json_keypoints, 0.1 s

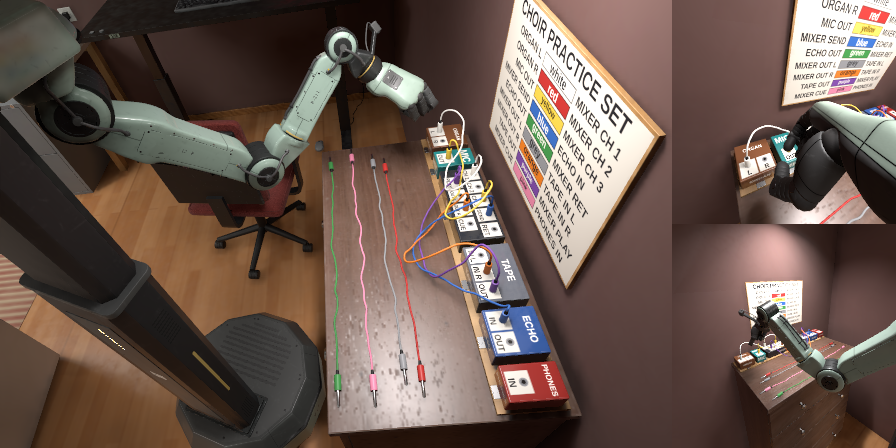R 568 -507 178, 44 -15 -89, -32 -95 1, 10, tips 22 36 128, 24 77 130, 8 52 89, -13 48 80. Base. Camera -319 -712 797, 57 32 -76, 36 -92 -12
{"arm": {"points": [515.7, -488.2, 284.1, 572.8, -492.7, 177.6, 563.1, -520.9, 177.7], "thumb": [22.5, 35.7, 128.2], "index": [23.7, 76.9, 130.5], "middle": [8.2, 52.4, 89.2], "ring": [-13.3, 48.4, 79.6]}, "base": [0.0, 0.0, 0.000]}

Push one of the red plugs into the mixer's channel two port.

{"arm": {"points": [494.6, -481.0, 274.0, 546.4, -477.2, 164.8, 541.3, -506.8, 165.4], "thumb": [22.2, 35.0, 128.4], "index": [23.5, 77.3, 130.8], "middle": [8.2, 52.5, 89.3], "ring": [-13.3, 48.5, 80.0]}}
